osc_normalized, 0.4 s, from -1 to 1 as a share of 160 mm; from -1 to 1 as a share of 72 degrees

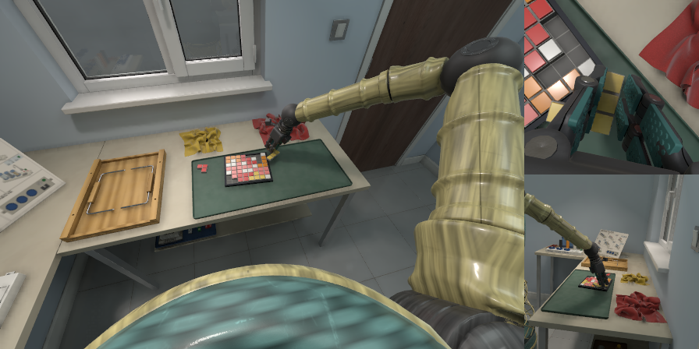R 846 -210 75, 35 23 -91, 56 -83 1, 23. Camera 127 -16 701, 65 -13 -75, -20 -98 0

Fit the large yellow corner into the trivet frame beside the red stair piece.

[0.021, 0.338, -0.011, 0.002, 0.000, 0.392, 0.76]
